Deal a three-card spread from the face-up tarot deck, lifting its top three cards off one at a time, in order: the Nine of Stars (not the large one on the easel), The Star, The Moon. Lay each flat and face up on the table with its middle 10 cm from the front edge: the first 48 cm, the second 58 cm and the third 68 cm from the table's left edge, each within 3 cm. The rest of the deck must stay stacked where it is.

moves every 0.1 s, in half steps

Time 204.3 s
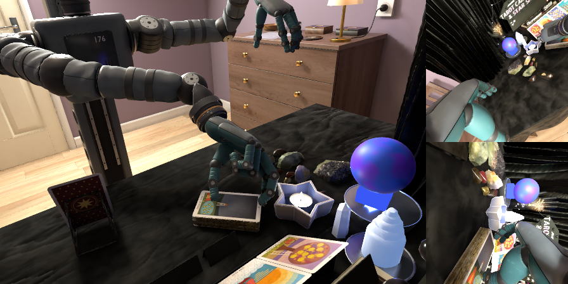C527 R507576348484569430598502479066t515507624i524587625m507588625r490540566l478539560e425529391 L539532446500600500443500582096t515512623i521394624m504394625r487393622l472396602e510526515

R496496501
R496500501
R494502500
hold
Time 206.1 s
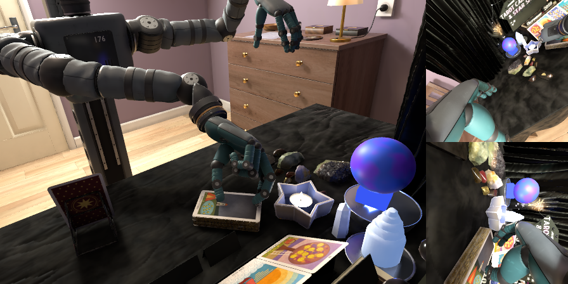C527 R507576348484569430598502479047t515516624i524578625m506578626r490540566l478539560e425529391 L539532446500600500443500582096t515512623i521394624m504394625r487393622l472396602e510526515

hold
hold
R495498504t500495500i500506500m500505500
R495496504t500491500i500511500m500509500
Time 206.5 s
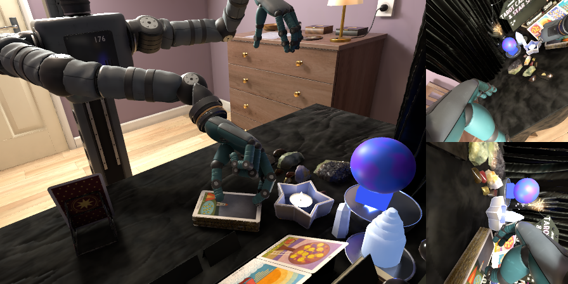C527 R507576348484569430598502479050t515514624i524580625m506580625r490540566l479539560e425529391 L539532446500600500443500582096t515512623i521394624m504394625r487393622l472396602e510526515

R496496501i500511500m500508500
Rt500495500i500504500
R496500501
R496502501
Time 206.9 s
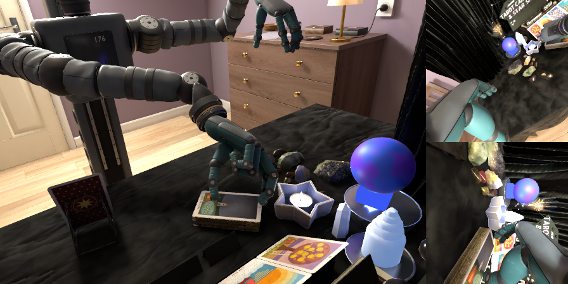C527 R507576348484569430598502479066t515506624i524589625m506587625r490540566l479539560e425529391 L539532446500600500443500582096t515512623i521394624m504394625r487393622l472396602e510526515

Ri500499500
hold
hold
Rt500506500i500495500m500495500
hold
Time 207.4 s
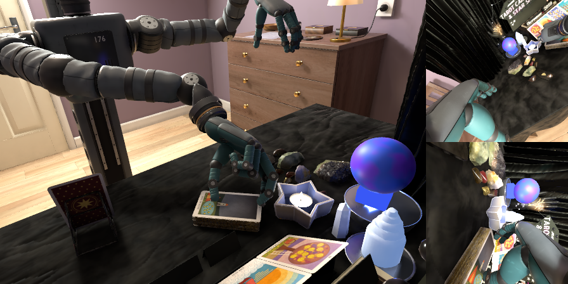C527 R507577348484569430598502479061t515509624i524585625m506585625r490540566l479539560e425530391 L539532446500600500443500582096t515512623i521394624m504394625r487393622l472396602e510526515

Rt500505500i500495500m500495500
Rt500504500i500495500m500495500
Rt500505500i500497500m500497500r500500499l500500499
Rt501519498i499491499m500491498r500500497l500500498
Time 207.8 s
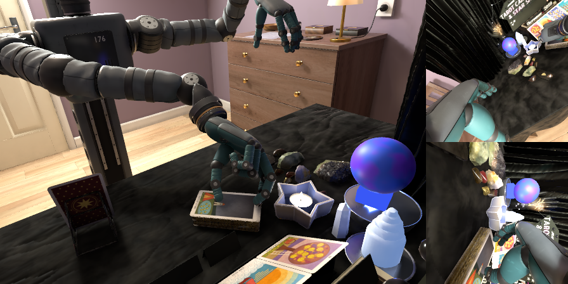C527 R507577348484569430598502479051t515514624i524580625m506580625r490540566l478539560e425530391 L539532446500600500443500582096t515512623i521394624m504394625r487393622l472396602e510526515

Rt500502500i500498500m500498500r499500500l501500500
Rt500496500i500501500m500502500r500500501
Rt499491501m500504501l500500501
hold
hold
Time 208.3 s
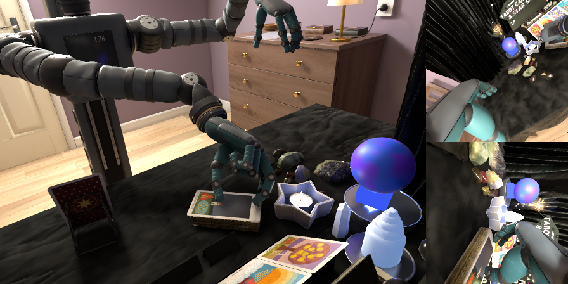C527 R507577348484569430598502479049t515515625i524579625m506579625r490540566l478539560e425530391 L539532446500600500443500582096t515512623i521394624m504394625r487393622l472396602e510526515

Rt500504500i500497500m500497500
Rt500507500i500492500m500491500
Ri500493500m500495500
Rt500505500i500495500m500495500
Rt500504500i500496500m500496500
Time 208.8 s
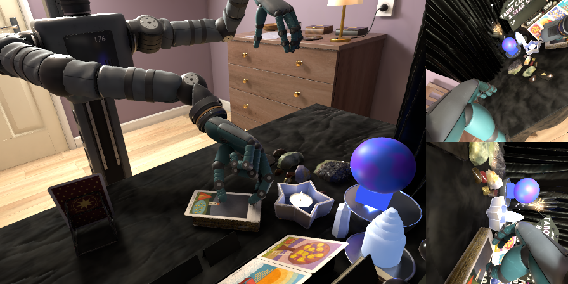C527 R507577348484569430598502479035t515522625i524571625m506572625r490540566l478539560e425530391 L539532446500600500443500582096t515512623i521394624m504394625r487393622l472396602e510526515

Rt500504499i500498500m500497499
Rt501517496i499491498m500491497r500500498l501501498
Rt500503500i500499500m500498500r499500500l501500500
Rt501510498i500495499m500495499r500500498l500500499
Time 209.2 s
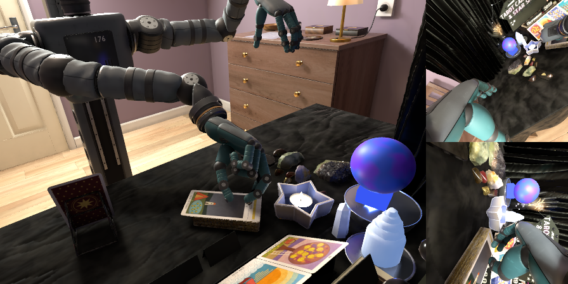C527 R507577348484569430598502479017t516532623i523565624m506565624r490540565l479539559e425530391 L539532446500600500443500582096t515512623i521394624m504394625r487393622l472396602e510526515

Rt499492502i501504501m500504502r500500501l500500501
hold
Rm500504501
Rt500497500
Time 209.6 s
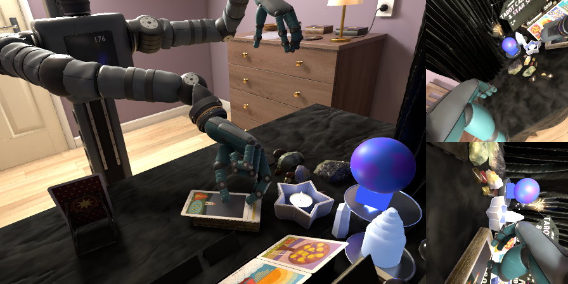C527 R507577348484569430598502479028t515526625i524568625m506569625r490540566l479539560e425530391 L539532446500600500443500582096t515512623i521394624m504394625r487393622l472396602e510526515

Rt500498500i500501500m500502500
R490498503t500493500i500507500m500507500
R483496504t500488500i500512500m500512500
R478496505t501484500i500517500m500515500
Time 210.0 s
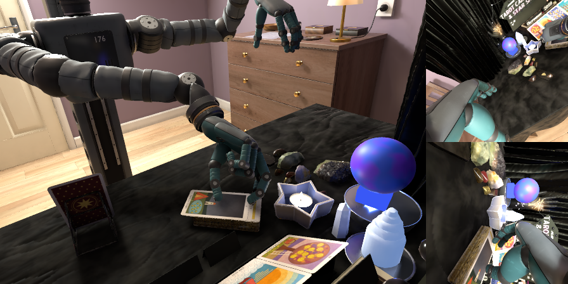C527 R505576348484569430598502479047t515516624i524578625m506578626r490540566l479539560e423529389 L539532446500600500443500582096t515512623i521394624m504394625r487393622l472396602e510526515

R477496504t501486500i500513500m500513500
R478496505
R481496506
R488500502t500499500
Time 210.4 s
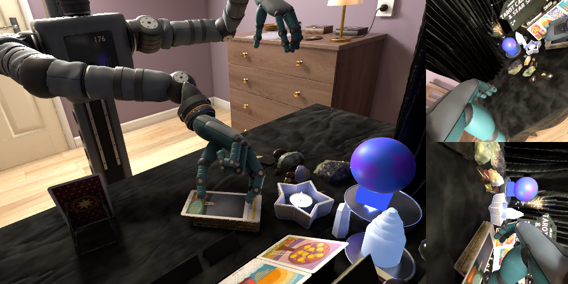C527 R501576349484569430598501479068t515505624i524588625m506588625r490540566l479539560e419528385 L539532446500600500443500582096t515512623i521394624m504394625r487393622l472396602e510526515

R494502500
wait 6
R496500501
hold
hold
hold
Rt500505500i500495500m500495500
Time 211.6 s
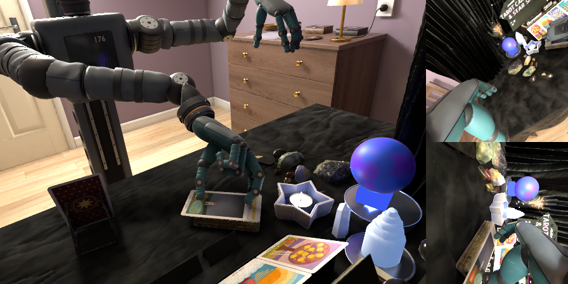C527 R501576349484569430598502479068t515505625i524588625m506589625r490540566l479539560e419528385 L539532446500600500443500582096t515512623i521394624m504394625r487393622l472396602e510526515

hold
Ri500495500m500495500
Rt500504500i500496500m500496500
Rt500510499i499495500m500495499r500500499l500500499
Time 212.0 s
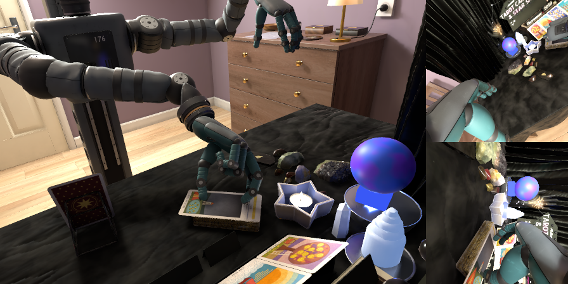C527 R501576349484569430598502479057t515510625i524582625m506582626r490540566l479539560e419528385 L539532446500600500443500582096t515512623i521394624m504394625r487393622l472396602e510526515

Rt501524497i499488499m500488498r500500497l500500497
Rt500499500i500501500m500501500r500500501l501500500
Ri501504500m500504501l500500501
Rt499488501r500500502
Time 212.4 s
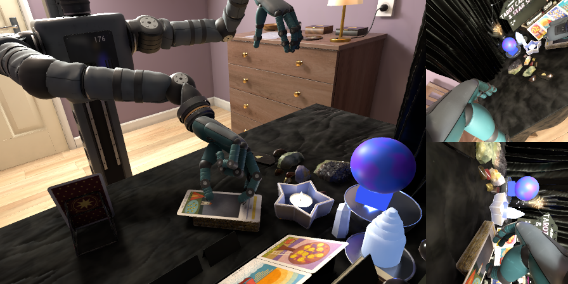C527 R501576349484569430598502479047t516517624i524579625m506579625r490540566l479539559e419528385 L539532446500600500443500582096t515512623i521394624m504394625r487393622l472396602e510526515

Rl500500501
hold
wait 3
Rt500506500i500495500m500495500
hold
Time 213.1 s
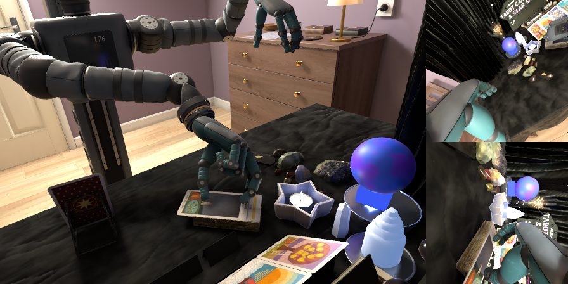C527 R501576349484569430598502479050t515514624i524580625m506580626r490540566l479539560e419528385 L539532446500600500443500582096t515512623i521394624m504394625r487393622l472396602e510526515

Rt500505500i500495500m500495500
Rt500504500i500495500m500495500
Rt500504500i500495500m500496500
Rt500504499i499498499m500497499
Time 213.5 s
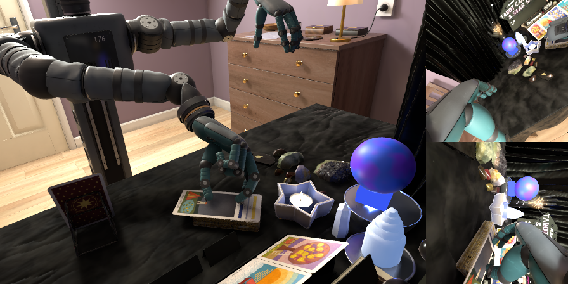C527 R501576349484569430598502479037t515520624i524572625m506573625r490540566l479539560e419528385 L539532446500600500443500582096t515512623i521394624m504394625r487393622l472396602e510526515

Rt501516497i499492499m500492498r500500498l500500498
Rt500502500i500499500m500498500r500500499l501500500
Rt501509498i500495499m500495499r500500498l500500499
Rt499493502i500503501m500504501r500500501l500500501
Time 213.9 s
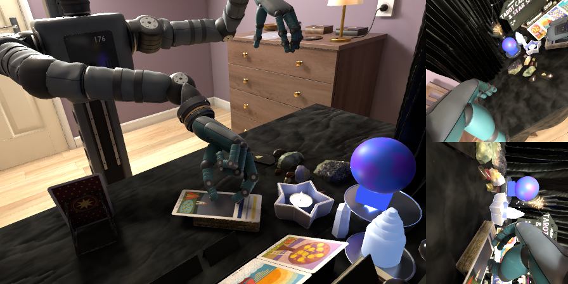C527 R501576349484569430598502479024t516529623i523568625m506568624r490540565l479539559e419528385 L539532446500600500443500582096t515512623i521394624m504394625r487393622l472396602e510526515

Rt499493501i500503501
hold
Rt500497500
Rt500495500i500505500m500504500
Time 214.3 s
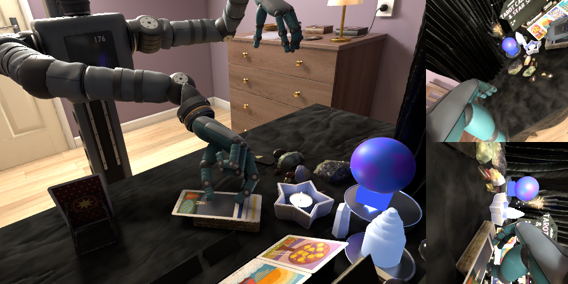C527 R501576349484569430598502479034t515522624i523571625m506571625r490540566l478539560e419528385 L539532446500600500443500582096t515512623i521394624m504394625r487393622l472396602e510526515

R498496501t500490500i500510500m500509500
Rt500486500i500514500m500514500
Rt500489500i500511500m500511500
R496500501
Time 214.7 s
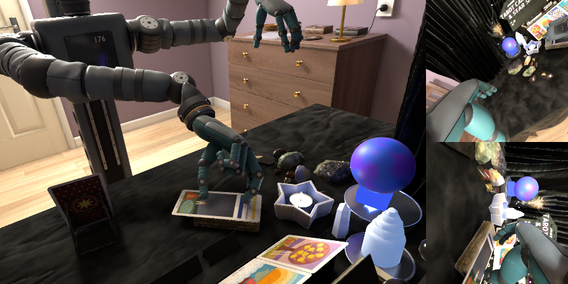C527 R501576349484569430598502479060t515509624i524585626m506585625r490540566l478539560e419528385 L539532446500600500443500582096t515512623i521394624m504394625r487393622l472396602e510526515

R496502501
hold
hold
hold
Rt500506500i500496500m500495500
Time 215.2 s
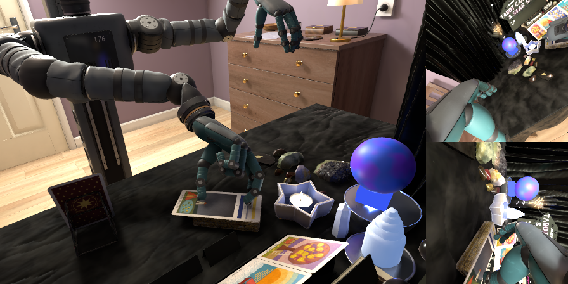C527 R501577349484569430598502479064t515507624i524587626m506586625r490540566l478539560e419528385 L539532446500600500443500582096t515512623i521394624m504394625r487393622l472396602e510526515

hold
Rt500506500i500496500m500495500
Rt500501500i500500499m500499500
Rt501509499i500496499m500495499r500500499l501500499
Rt500501500i500498500m500498500r500501500l501500500
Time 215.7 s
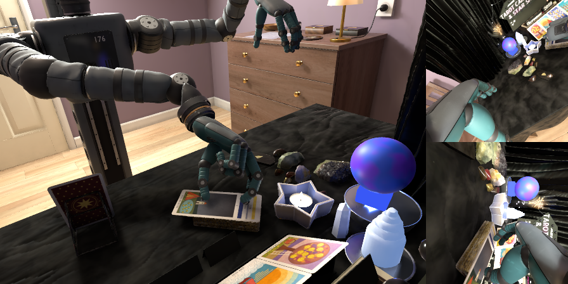C527 R501577349484569430598502479051t515515624i523582625m506580625r490540566l479539559e419528385 L539532446500600500443500582096t515512623i521394624m504394625r487393622l472396602e510526515

Rt500506500i500496501m500496500
Rt500497500i500499500m500501500r500500501
Rt500497500
Ri500501500m500502500
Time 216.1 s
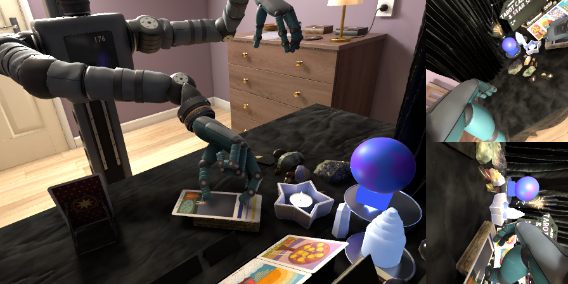C527 R501577349484569430598502479048t515516624i523579625m506579625r490540566l479539560e419528385 L539532446500600500443500582096t515512623i521394624m504394625r487393622l472396602e510526515

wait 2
R496498501t500494500i500505500m500505500
R496496501t500493500i500506500m500507500
Ri500505500
hold
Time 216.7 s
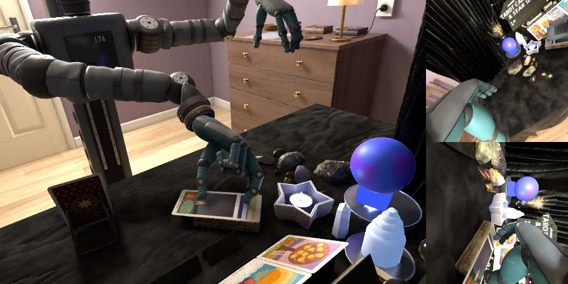C527 R501576349484569430598502479061t515509624i524585625m506585625r490540567l479539560e419528385 L539532446500600500443500582096t515512623i521394624m504394625r487393622l472396602e510526515

R497500500
R497502500
hold
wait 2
Rt500507500i500495500m500495500
